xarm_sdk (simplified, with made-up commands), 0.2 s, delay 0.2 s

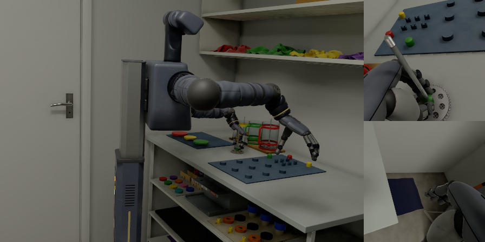R 400 -441 240, 0 0 -100, 87 -50 0, 96, tips 15 -12 123, 21 106 124, 4 106 125, -13 107 122, -28 104 102. L 542 428 30, -23 -24 -94, -71 71 -1, 8, tips 15 -36 123, 24 -59 125, 6 -59 124, -10 -43 56, -22 -42 51. Base. Camera -263 -1557 565, 23 96 -19, 97 -22 5
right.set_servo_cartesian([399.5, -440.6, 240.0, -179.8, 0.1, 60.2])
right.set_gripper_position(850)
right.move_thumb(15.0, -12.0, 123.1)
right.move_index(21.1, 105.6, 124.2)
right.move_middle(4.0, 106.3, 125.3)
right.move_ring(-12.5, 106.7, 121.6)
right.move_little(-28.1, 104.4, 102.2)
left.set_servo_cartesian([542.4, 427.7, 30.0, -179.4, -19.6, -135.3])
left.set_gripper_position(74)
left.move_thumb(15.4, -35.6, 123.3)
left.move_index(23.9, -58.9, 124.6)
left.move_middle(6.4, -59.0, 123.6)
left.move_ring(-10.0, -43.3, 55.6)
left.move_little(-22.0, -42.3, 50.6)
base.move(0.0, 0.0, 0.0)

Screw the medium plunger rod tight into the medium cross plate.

right.set_servo_cartesian([399.2, -440.2, 240.4, -179.8, 0.1, 60.2])
left.set_servo_cartesian([540.7, 427.3, 30.0, -179.9, -19.6, -136.4])
left.set_gripper_position(0)
left.move_thumb(17.3, -49.7, 118.3)
left.move_index(22.4, -52.0, 122.1)
left.move_middle(5.9, -53.1, 121.2)
left.move_ring(-10.3, -42.7, 55.7)
left.move_little(-21.5, -41.9, 51.0)
base.move(0.0, 0.1, 0.0)
